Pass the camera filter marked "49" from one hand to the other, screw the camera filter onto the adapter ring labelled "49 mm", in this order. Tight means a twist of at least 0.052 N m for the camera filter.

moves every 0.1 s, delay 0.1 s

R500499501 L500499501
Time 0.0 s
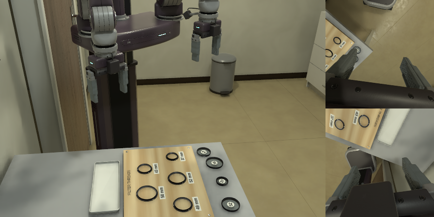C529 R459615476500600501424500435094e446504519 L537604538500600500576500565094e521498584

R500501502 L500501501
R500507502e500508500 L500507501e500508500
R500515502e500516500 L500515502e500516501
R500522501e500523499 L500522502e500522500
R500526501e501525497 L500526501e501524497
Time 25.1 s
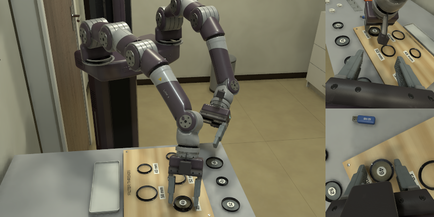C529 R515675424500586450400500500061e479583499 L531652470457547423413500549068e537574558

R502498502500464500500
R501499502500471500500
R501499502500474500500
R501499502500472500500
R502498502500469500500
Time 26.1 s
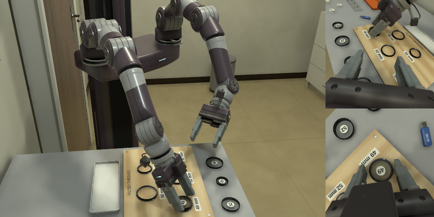C529 R517675426546587480461500408061e465587491 L531652470457547423413500549068e537574558

hold
R500499502500499500500
R500499502500502500500
R500499501500509500500
R499499500500518500500
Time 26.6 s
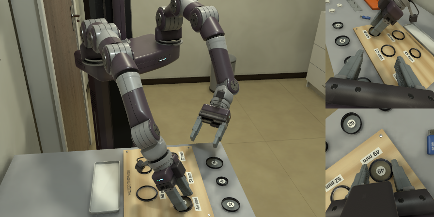C529 R517674426547586482465500406050e465587491 L531652470457547423413500549068e537574558

R499499499500530500500
R498499499501536500500
R498499499501533500500
R498499500501528499500
R499499500500526499500
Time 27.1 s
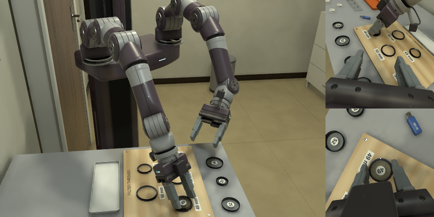C529 R516674425531587462423499437050e472578495 L531652470457547423413500549068e537574558

R499499500500527498500
R499499500500528498500
R499499500500530498500
R498499500500532499500
R497499500500536499500
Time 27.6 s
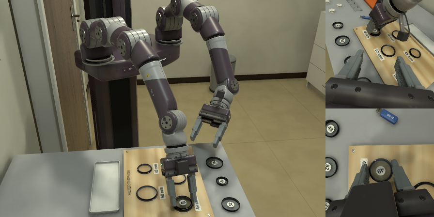C529 R515674425508587450401499483050e479582499 L531652470457547423413500549068e537574558

R497499500500537498500
R498499501500530498500
R498499501499519499511
R499499501499509499500
hold
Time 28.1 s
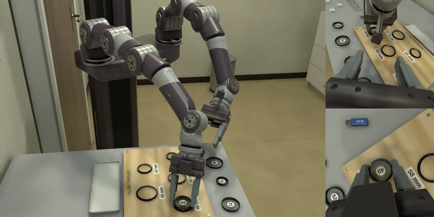C529 R514674424483587453405499532061e483596501 L531652470457547423413500549068e537574558

hold
R500499501500497500500
R500498501500488500500
R501498501499475500500
R502498501499460500500
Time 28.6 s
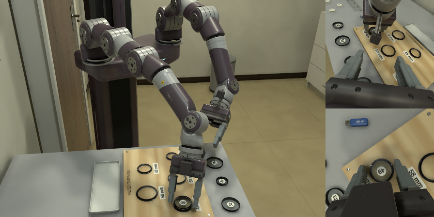C529 R514675424489587451402500522061e482589500 L531652470457547423413500549068e537574558

R502498503500453500500
R502498503500459500500
R501498502500468500500
R501499502500473500500
R501499502500474500500
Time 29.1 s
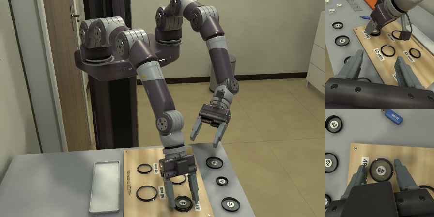C529 R516675425522587455411500455061e474578496 L531652470457547423413500549068e537574558

R501498502500471500500
R502498502500467500500
R503498503500465499500
R503498504500467499500
R502498504500471499485
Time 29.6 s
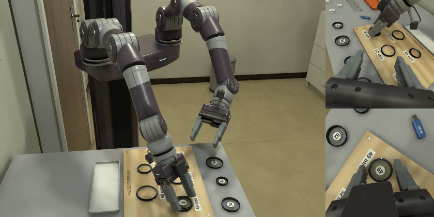C529 R516675426542587474447500415061e467584491 L531652470457547423413500549068e537574558

R501498503500481499500
R500498502500492499500
hold
hold
R500499501500505500500
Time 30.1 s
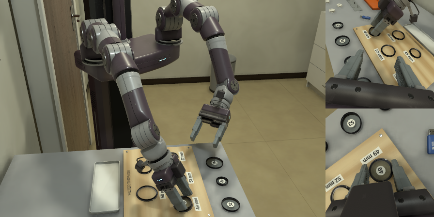C529 R517675426548587484467500405051e465588490 L531652470457547423413500549068e537574558

R500499500500512500500
R500499499500524500500
R499499499500535500500
R499499499500537500500
R499499499500531499500
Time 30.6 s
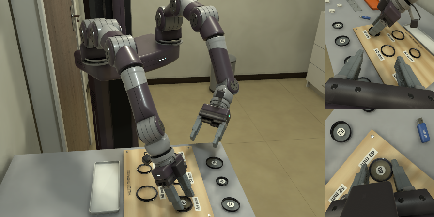C529 R516675426537587467434500425051e470580494 L531652471457547423413500549068e537574558

R499498499500527498500
R500498499500526498500
R500498498500527499500
R500498498500529499500
R499498498499530498500
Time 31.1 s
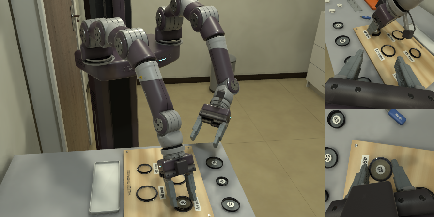C529 R515675425515587454406499467051e477580497 L531652471457547423413500549068e537574558

R498499499499534498500
R497499499499539498500
R497499500500534499500
R498499500499524499500
R499499500499513499500
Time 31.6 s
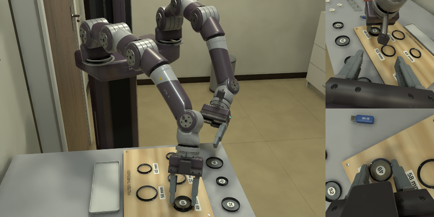C529 R514674425486587453403499526051e483593501 L531652470457547423413500549068e537574558

R499499500499505499500
hold
hold
R499499500499500499511
hold
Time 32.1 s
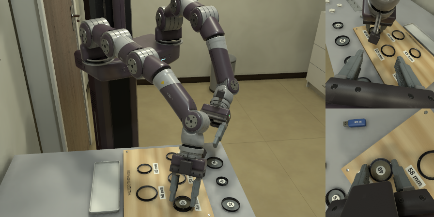C529 R514674425483587453406500533050e483596501 L531652471457547423413500549068e537574558

hold
hold
R500498502500497500500
R501498501500488500500
R501498501499475501500
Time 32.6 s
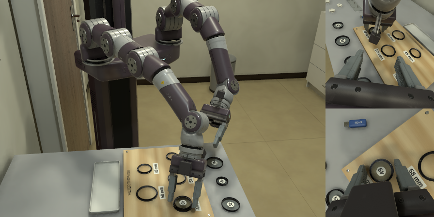C529 R514675424486587452405500530061e483592501 L531652470457547423413500549068e537574558

R502498501499460500500
R502498503500454500500
R502498503500460500500
R501499503500468500500
R501499502500472500500
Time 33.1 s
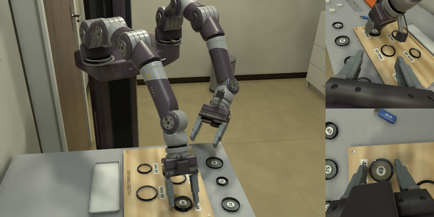C529 R516675425518587453406500465061e475579496 L531652470457547423413500549068e537574558

R501499502500473500500
R501498502500471500500
R502498503500468500500
R503498503500466499500
R503498504500467499500
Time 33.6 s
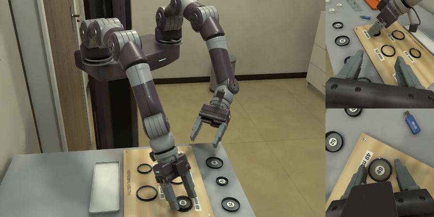C529 R516675426538587468437499422061e468581492 L531652470457547423413500549068e537574558

R503498504500471499485
R501498503500481499500
hold
R500499502
hold
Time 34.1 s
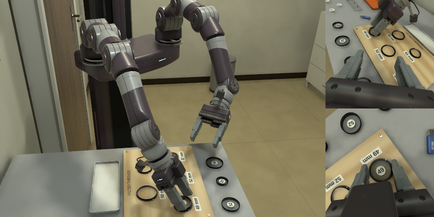C529 R517674426547586484467500406050e465587490 L531652470457547423413500549068e537574558

R500499501500505500500
R500499501500512500500
R499499500500524500500
R499499499501535500500
R498499499501536500500
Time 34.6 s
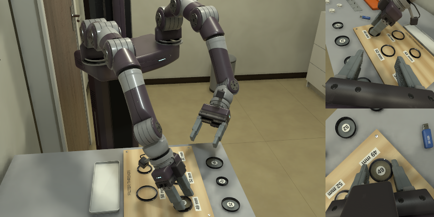C529 R516674426541587472444499417051e468581493 L531652470457547423413500549068e537574558

R499499499500530499500
R499499499500526499500
R499499500501526498500
R499499499501528498500
R499499499500530498500
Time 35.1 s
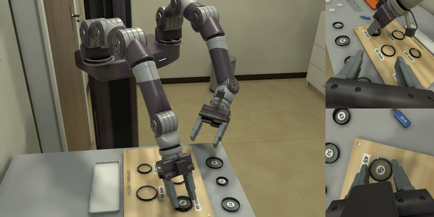C529 R515674425521587455410500457051e476579496 L531652470457547423413500549068e537574558

R498499500500531499500
R498499500500535499500
R497499500500539499500
R497499501499533498500
R498499501499523498511
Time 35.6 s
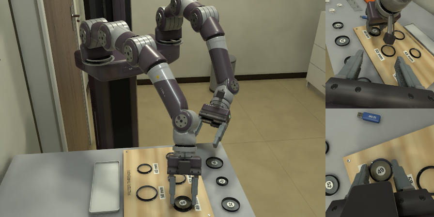C529 R514674425490587451402499518051e483590501 L531652470457547423413500549068e537574558

R499499501499513499500
R499499501500504499500
R500498500499492500500
R501499500499480500500
R502498501500466500500
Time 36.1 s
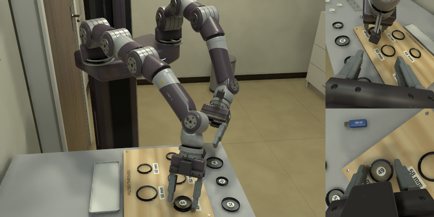C529 R514675424487586451403500525062e483590500 L531652470457547423413500549068e537574558

R502498503500454500500
R502498503500456500500
R501498502500465500500
R501498502500472500500
R501498502500474500500
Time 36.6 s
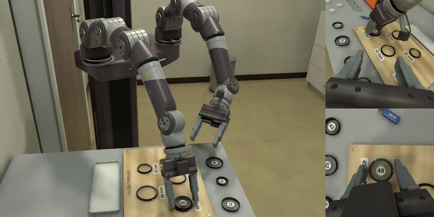C529 R516675425520587455409500459062e474578496 L531652470457547423413500549068e537574558

R501498502500472500500
R502499502500468500500
R503498503499465499500
R503498504500466499500
R502498503500469499500
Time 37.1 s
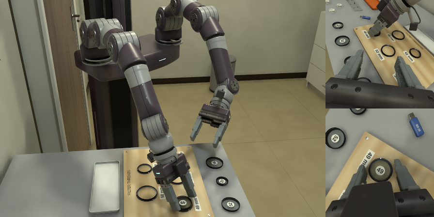C529 R516675426540587471443499418062e467582492 L531652470457547423413500549068e537574558

R501498503500477499485
R501498503500488499500
hold
hold
R500498501500503500500
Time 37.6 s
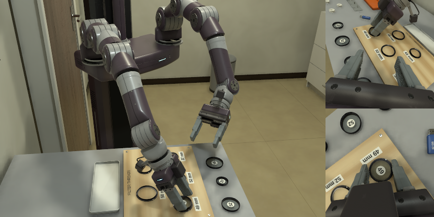C529 R517675426547587484467500406051e465588490 L531652470457547423413500549068e537574558

R500498501500509500500
R500499500500519499500
R499499499500531499500
R499499498500536500500
R499499499500533500500
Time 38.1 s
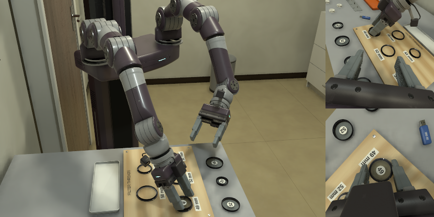C529 R516675426539587469438500422051e469580493 L531652471457547423413500549068e537574558

R499499499500529499500
R500499499500527499500
R500499499500527498500
R500499498500528498500
R499498498500529499500
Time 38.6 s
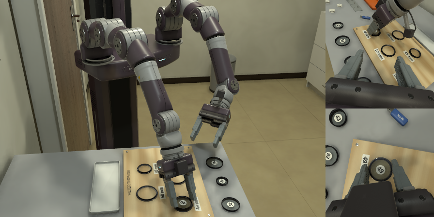C529 R515675425518587454407500463051e476579497 L531652471457547423413500549068e537574558

R498499499500532499500
R497499500499537499500
R497499500499537499500
R498499500499529498500
R498499500499518498500
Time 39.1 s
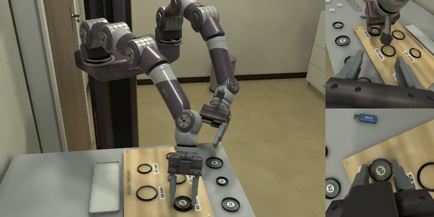C529 R514674425488587452403499523050e483592501 L531652470457547423413500549068e537574558

R499499500
hold
hold
hold
R500499501499501500511
